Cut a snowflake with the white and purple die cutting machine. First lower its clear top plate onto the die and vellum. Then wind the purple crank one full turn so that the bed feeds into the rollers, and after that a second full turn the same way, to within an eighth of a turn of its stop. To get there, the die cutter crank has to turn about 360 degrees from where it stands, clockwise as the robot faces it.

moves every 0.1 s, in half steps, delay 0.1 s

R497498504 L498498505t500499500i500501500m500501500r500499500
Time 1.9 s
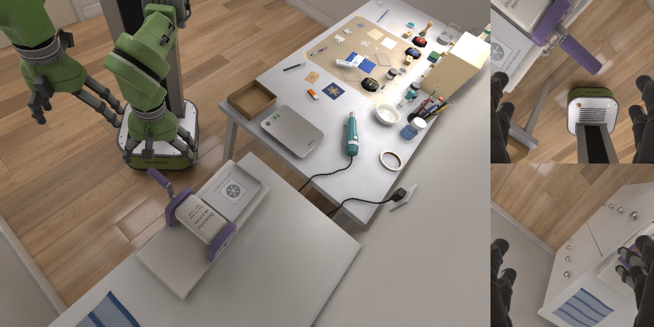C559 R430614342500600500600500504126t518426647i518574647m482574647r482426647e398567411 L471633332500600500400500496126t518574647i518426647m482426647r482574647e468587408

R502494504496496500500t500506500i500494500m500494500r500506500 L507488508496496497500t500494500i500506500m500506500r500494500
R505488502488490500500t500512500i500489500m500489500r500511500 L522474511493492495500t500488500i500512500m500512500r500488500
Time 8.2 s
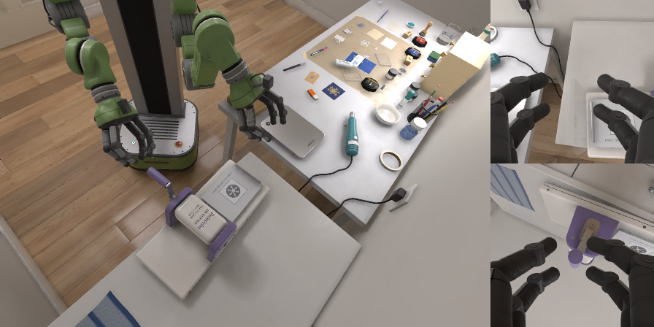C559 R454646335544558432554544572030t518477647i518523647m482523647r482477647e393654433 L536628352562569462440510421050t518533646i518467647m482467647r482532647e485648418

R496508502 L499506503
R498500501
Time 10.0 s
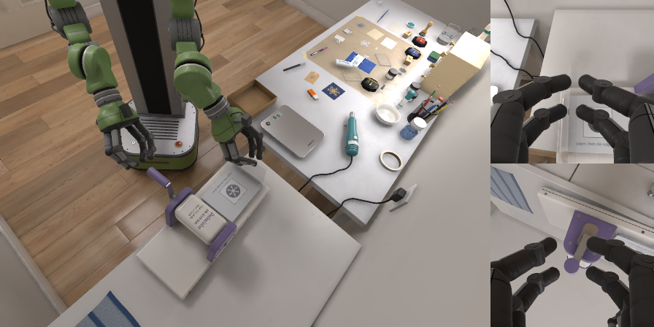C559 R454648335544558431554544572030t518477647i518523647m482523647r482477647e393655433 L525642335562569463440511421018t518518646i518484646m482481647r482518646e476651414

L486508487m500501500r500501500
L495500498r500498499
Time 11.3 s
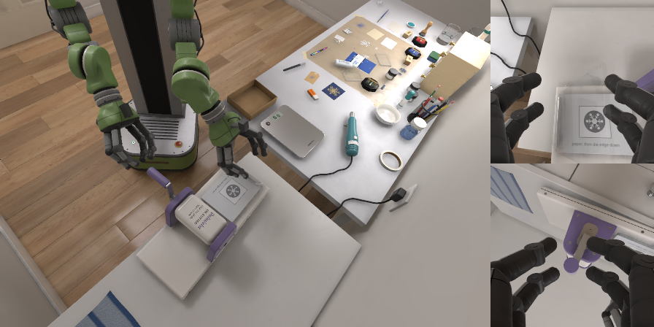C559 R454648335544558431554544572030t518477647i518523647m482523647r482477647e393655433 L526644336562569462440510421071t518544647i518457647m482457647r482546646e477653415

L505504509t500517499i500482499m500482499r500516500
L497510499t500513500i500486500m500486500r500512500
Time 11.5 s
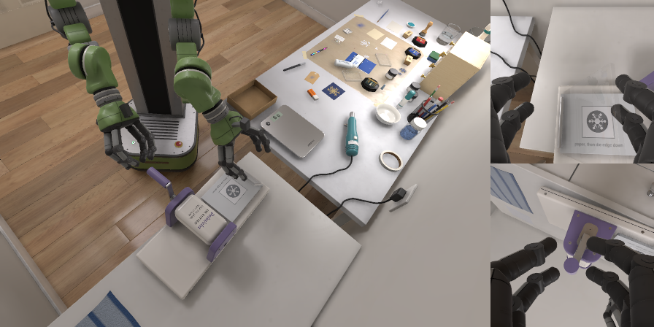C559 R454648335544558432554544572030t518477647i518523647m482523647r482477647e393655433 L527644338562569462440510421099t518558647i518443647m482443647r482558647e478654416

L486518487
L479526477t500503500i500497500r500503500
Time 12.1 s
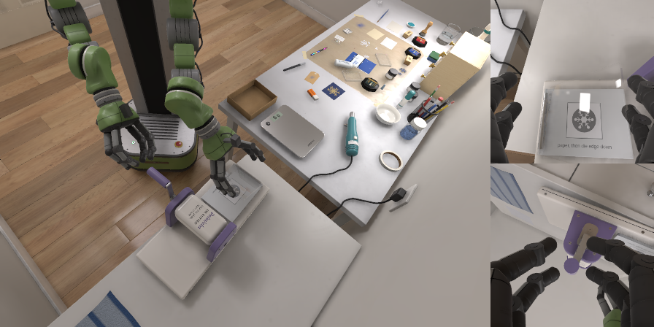C559 R454648335544558432554544572030t518477647i518523647m482523647r482477647e393655433 L522653331562569463440511421114t518565647i518435647m482434647r482566647e475656416

L483538482
L485538485r500499500
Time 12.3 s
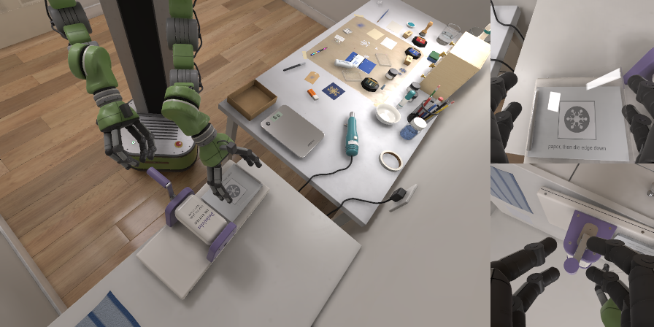C559 R454648335544558431554544572030t518477647i518523647m482523647r482477647e393655433 L520659328562569463440511421114t518565647i518435647m482434647r482566647e473657416

L486538487
L488536491
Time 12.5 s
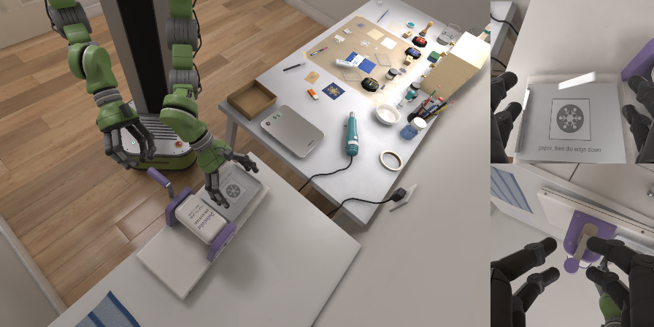C559 R454648335544558431554544572030t518477647i518523647m482523647r482477647e393655433 L519662327562569463440511421115t518565647i518435647m482434647r482566647e473657416

L490532494
L494532497
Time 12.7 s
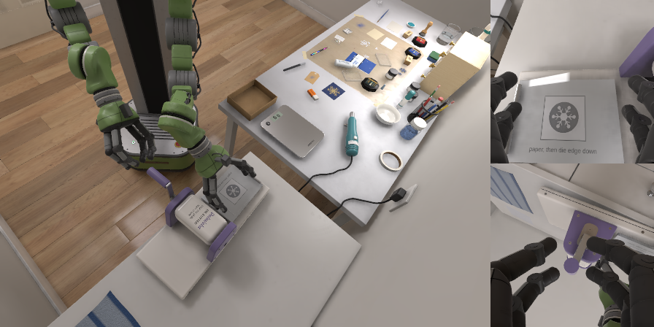C559 R454648335544558432554544572030t518477647i518523647m482523647r482477647e393655433 L518667325562569463440511421115t518566646i518435647m482434647r482566647e472659417

L495530498r500499500
L494520497
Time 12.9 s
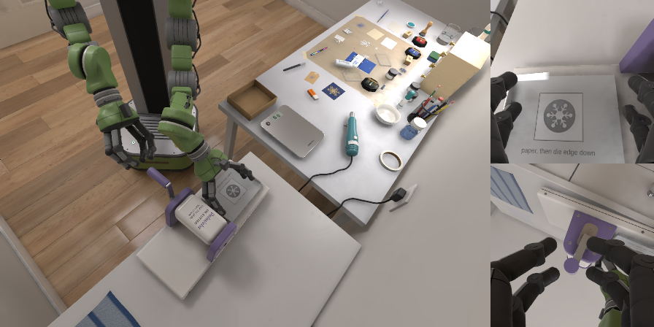C559 R454648335544558431554544572030t518477647i518523647m482523647r482477647e393655433 L517670325562569463440511421115t518566646i518435647m482434647r482566647e472660417

L493508495
L493484495499502503500
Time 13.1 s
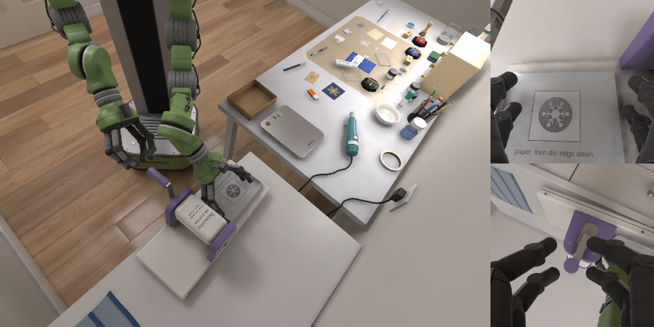C559 R454648335544558431554544572030t518477647i518523647m482523647r482477647e393655433 L517672324562569463440511421115t518566646i518435647m482434647r482565646e471660418

L496454497500502509500
L499426503501502518500
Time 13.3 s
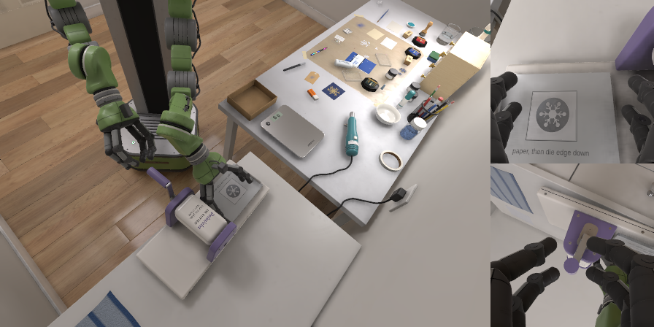C559 R454648335544558432554544572030t518477647i518523647m482523647r482477647e393655433 L516668323559571462439509421115t518566646i518435647m482434647r482565646e472658416

L497408506500504530500
L484414504501504536500
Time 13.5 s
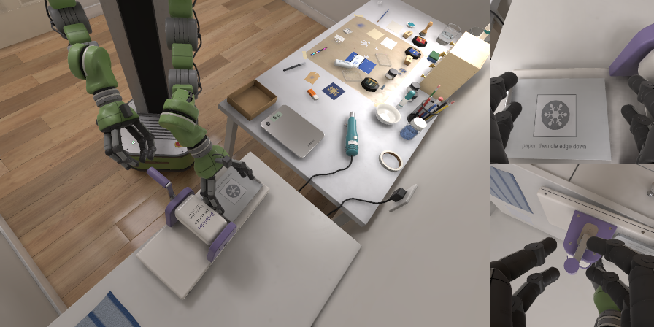C559 R454648335544558432554544572030t518477647i518523647m482523647r482477647e393655433 L516659324551577461437502422115t518566646i518435647m482434647r482565646e475652413

R500498500 L467438498502504538500
R501498497 L449466482500504538500
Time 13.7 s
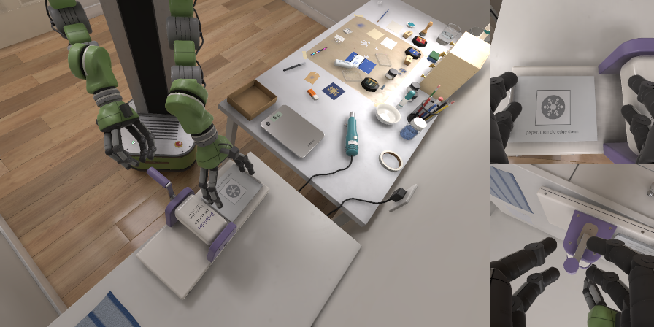C559 R454648335544558431554544572030t518477647i518523647m482523647r482477647e393655433 L512652323540583461437494423115t518566646i518435647m482434647r482564647e477645409

R503498496500502500500 L438486466501504540500r500501500
R503498496 L437498459502504538500
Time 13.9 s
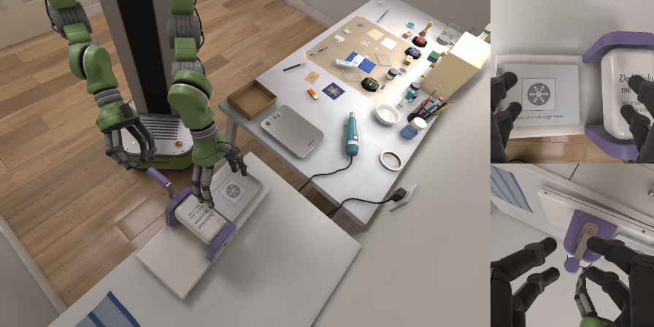C559 R454648335544558431555544572030t518477647i518523647m482523647r482477647e394655433 L505651319526588461437485424115t518566646i518435647m482434647r482565647e478639407

L445506457500504534500
R502496499 L456512458500504530500
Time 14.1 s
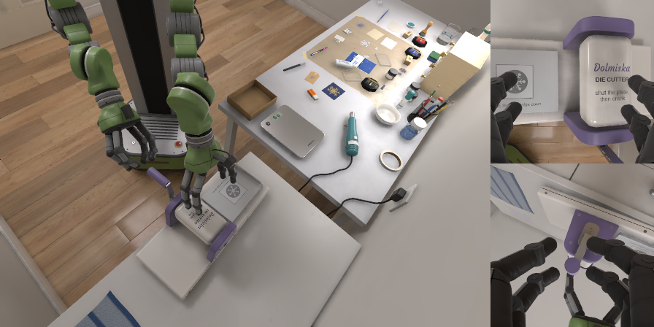C559 R455648334544558431555544571030t518477647i518523647m482523647r482477647e394654432 L499651314514591461438478424115t518566646i518435647m482434647r482565647e479634404

R505496497 L464514463500504530500
R510498492 L469516469499502528500
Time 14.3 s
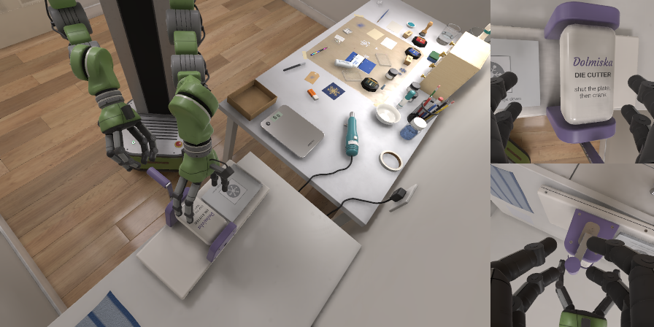C559 R455648334544558431555544571030t518477647i518523647m482523647r482477647e395654432 L495653310504592462440472425115t518566646i518435647m482434647r482565647e480629402

R513500491 L478520476498502522500
R515498490 L487528484499502514500
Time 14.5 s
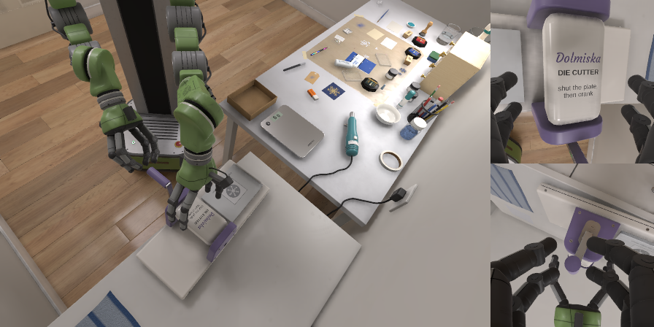C559 R457648332544558431555544571030t518477647i518523647m482523647r482477647e396653431 L492655307496592462442467425115t518566646i518435647m482434647r482565647e481626401

R515496490 L495536496
R510498492 L498530501
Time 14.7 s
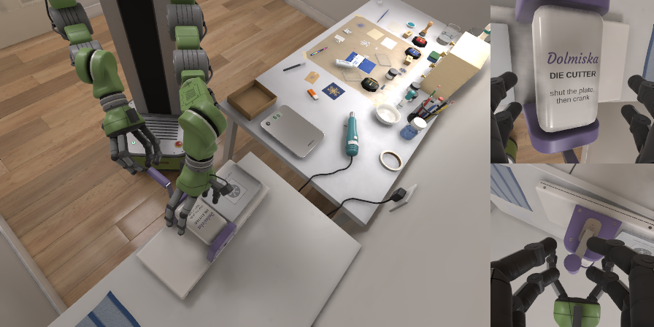C559 R459648331544558431555544571030t518477647i518523647m482523647r482477647e396653431 L492658306493592462443465426115t518566646i518435647m482434647r482565647e481626401

R504498498 L497516504
L497502504498500501500
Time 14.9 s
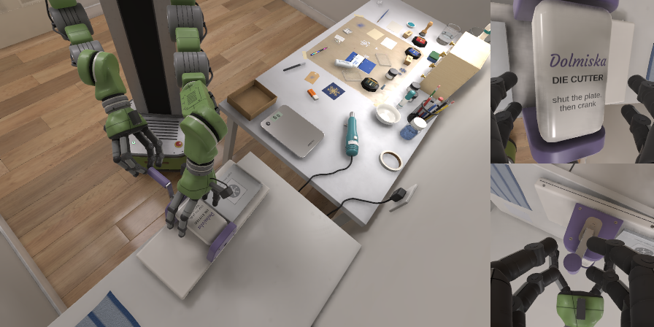C559 R460648330543558431555544571030t518477647i518523647m482523647r482477647e397652430 L492661306493592462443465426115t518566646i518435647m482434647r482565647e481628402

hold
hold
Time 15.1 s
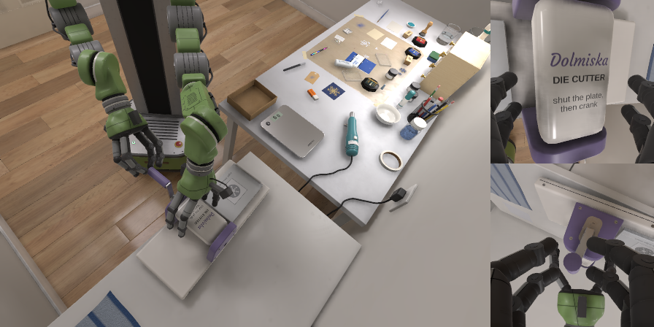C559 R460648330544558431555544571030t518477647i518523647m482523647r482477647e397652430 L492661306492592462443464426115t518566646i518435647m482434647r482565647e482629402

R515498490t500505500i500495500m500495500r500505500 L497504504t500494500i500505500m500504500r500494500
R532498476 L497510504t500488500i500510500m500510500r500489500
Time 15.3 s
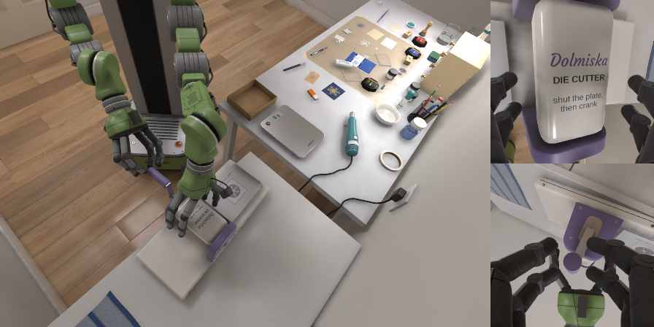C559 R461648329544558431555544571028t518478647i518522647m482522647r482478647e398651429 L492662306492592461443464426112t518564647i518436647m482435647r482564647e482629402

R540500469t500505500i500495500m500495500r500505500 L499510503t500489500i500511500m500510500r500488500
R538498473t500505500i500495500m500495500r500505500 Lt500492500i500511500m500510500r500488500
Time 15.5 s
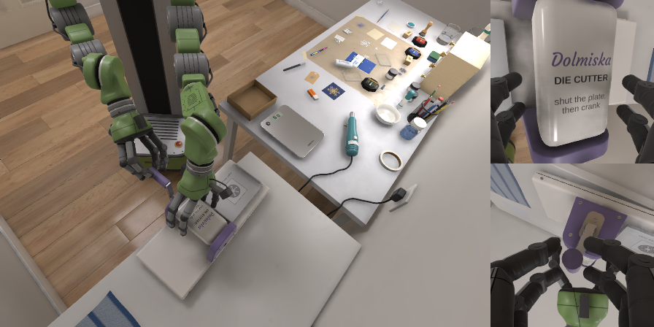C559 R466648326543558431555544571021t518482647i518519647m482519647r482482647e401648426 L492663306492592461443464426096t518555647i518444647m482443647r482556647e482630402

R522496486t500505500i500495500m500495500r500505500 L497500504t500496500i500511500m500510500r500488500
R505496497t500505500i500495500m500495500r500505500 Lt500496500i500511500m500510500r500488500
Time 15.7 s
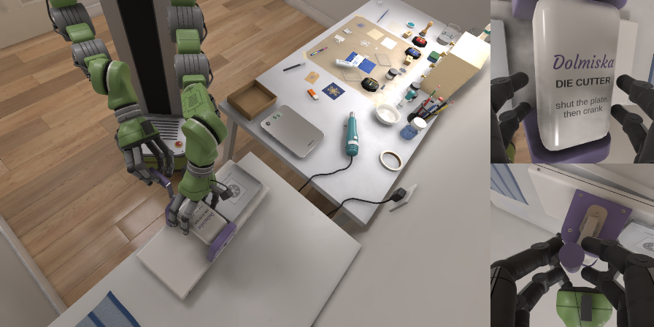C559 R469648324543558431555544571017t518484647i518517647m482517647r482484647e402646425 L492663306492592461443464426088t518553647i518448647m482446647r482551647e482630402

Rt500505500i500495500m500495500r500505500 Lt500495500i500511500m500511500r500495500
Rt500505500i500495500m500495500r500505500 Lt500493500i500500499m500499500r500495500
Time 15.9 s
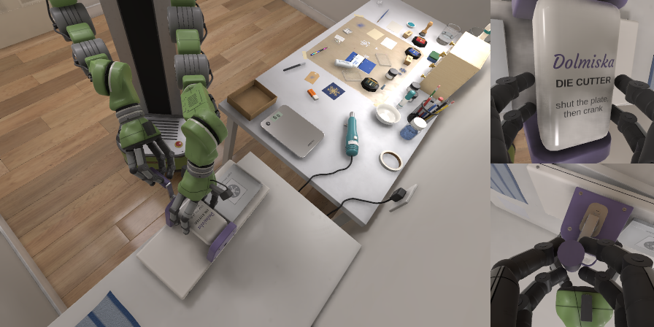C559 R469648323544558431555544571009t518488647i518513647m482513647r482487647e403646424 L492664306492592461443464426079t518549647i518454647m482452647r482544647e482630402

Rt500505500i500495500m500495500r500505500 Lt500492500i500499500r500500499
Rt500500499i500497500m500499500r500501500 Lt500497500i500510499m500510499r500490499
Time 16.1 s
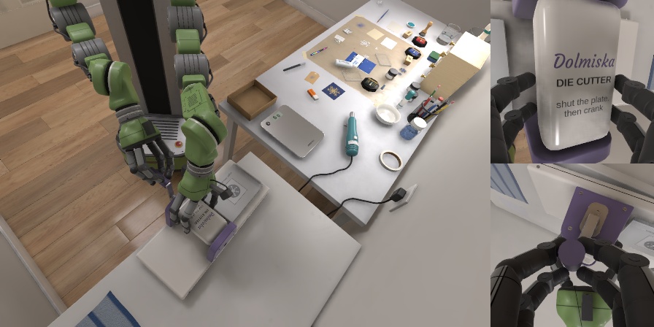C559 R469648323544558431555544571006t518490647i518511647m482512647r482489647e403646424 L492663306492592461443464426078t518547647i518453647m482450647r482543647e481630402

Rt500511494i500484492m500483492r500516492 L498502505t500486499i500531495m500532495r500473495
R498500501498500501500t500522488i500470482m500469481r500530482 L499506507t500473496i500547487m500548488r500458488
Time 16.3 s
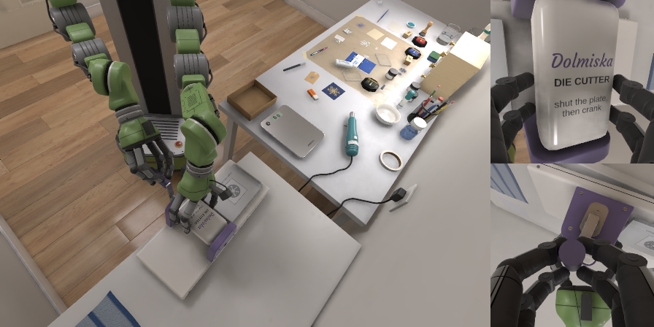C559 R469648323544558431555544571006t518489647i518511647m482512647r482489647e403646424 L492664306492592461443464426077t518547647i518454646m482452647r482542646e481630402

R491500491490500508500t500529482i500462472m500459470r500541470 L499508507t500469495i500548486m500548487r500454486
R481504483481500515500i500463473m500459471r500541471 L499510507i500546486r500454485
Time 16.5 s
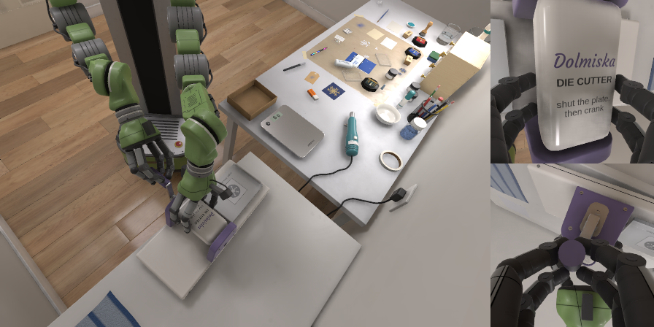C559 R469648323543556430553547571000t519493646i518508646m482512647r482489647e403646425 L492664306493592462443465426074t519547646i518457646m482455646r482542646e481630402

R472510470475502521500m500459472 L499512507
R466520462472504524500 L500514509
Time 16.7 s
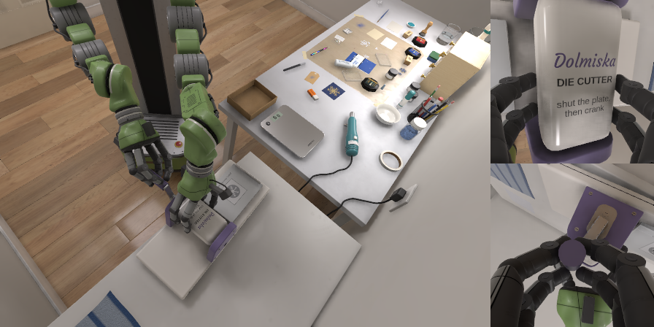C559 R467648320542552425550556566000t521493645i518508646m482510645r482489647e402649426 L492664306494592462443465426073t519547646i518458646m482455646r482542646e481630402

R462532459471506527500m500461474
R462540459471506530500
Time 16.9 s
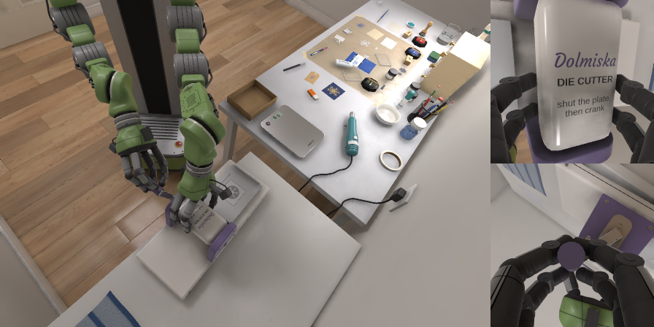C559 R464651316538546420546566559000t521495645i518505644m482512646r482488647e400652426 L492664306494592462443465426073t519547646i518458646m482455646r482542646e481630402

R468550467472506531500
R475558475471506530500t498523484i500467476
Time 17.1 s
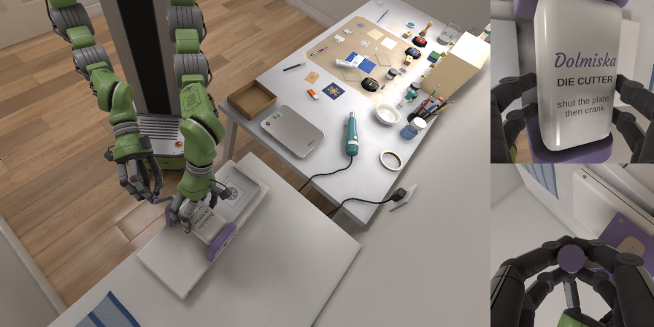C559 R461655312534540415539576551000t521495645i518505644m482512646r482488647e400655427 L492664306494592462443465426073t519547646i518458646m482455646r482542646e481630402

R482566485471506530500m500459473 L499514507
R490572494471506527500
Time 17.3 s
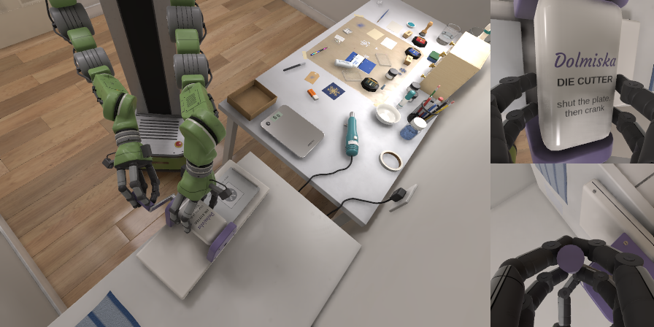C559 R459660310530532410533585542000t521495645i518504644m482512646r482487648e399659429 L492664306494592462443465426073t519547646i518458646m482455646r482542646e481630402

R498574505471506527500 L499514507499500503500
R506574515471506527500m500461474
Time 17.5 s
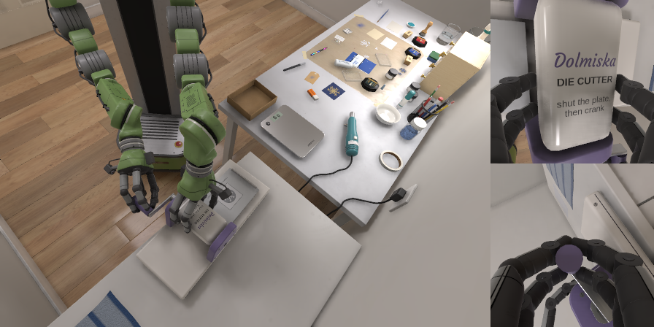C559 R458667310527525407526591532000t521494645i518504644m482511646r482487648e398663431 L492664306494592462443465426073t519547646i518458646m482455646r482542646e481630402

R516570525473504526500
R523566533475504525500 L498514505
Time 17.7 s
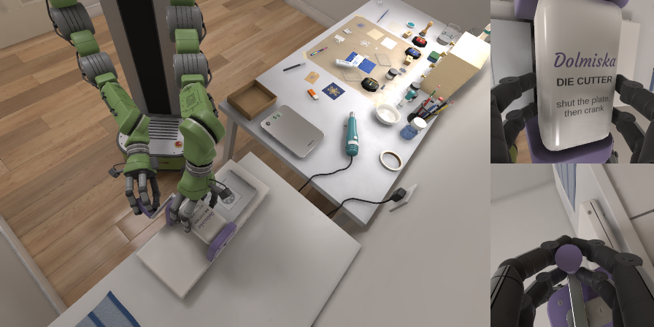C559 R459673311525517405518596522000t521494645i518504644m482510645r482486648e399667434 L492664307494592462442466426073t519547646i518458646m482455646r482542646e481631402

R531554540476504522500t497525484m500462475
R534542545478504519500m500461474
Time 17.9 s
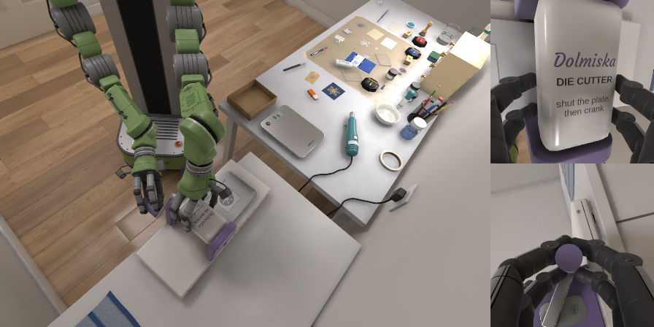C559 R462679315524511404512598514000t521494645i518504644m482510645r482486648e399670436 L492664307494592462442466426073t518547646i518458646m482455646r482542646e481631402

R538530550482504517500
R540518553482506517500
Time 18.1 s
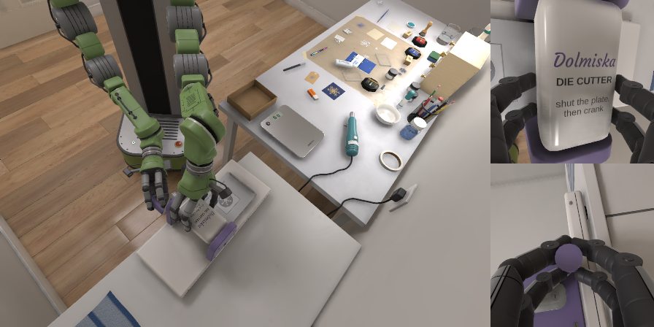C559 R465682318524507403508599509000t521494645i518504644m482510645r482486648e400671438 L492664307494592462442466426073t518546646i518457646m482455646r482541646e481631403

R541504555481506515500
R540492553483506514500
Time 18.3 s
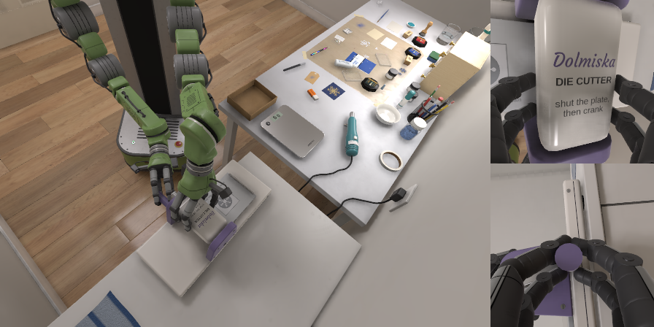C559 R470684325525502403502600502000t521493646i518505645m482508644r482487648e402673441 L492664307494592462441466427073t518546646i518457646m482454646r482540645e481631403

R537478551483506514500 L496514502r500456487
R533464548481508515500
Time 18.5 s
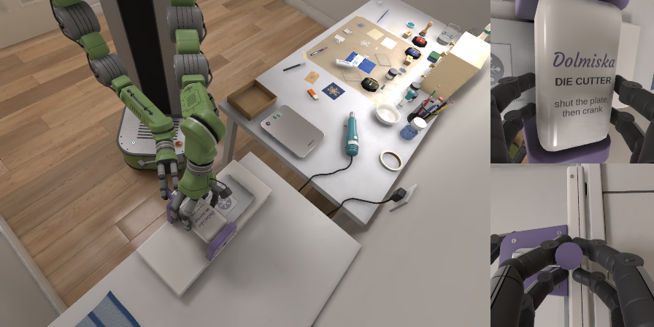C559 R474683330526498403498600497000t522493646i518507645m482506644r482490647e403674444 L492664307494592462440466427073t518545646i518457646m482453646r482540645e481631403

R527450542480510513500i500464474m500466477r500539473 Lt500472495i500545487m500546488r500458488
R522440536479510511500i500460470m500471480r500535476 L498514501
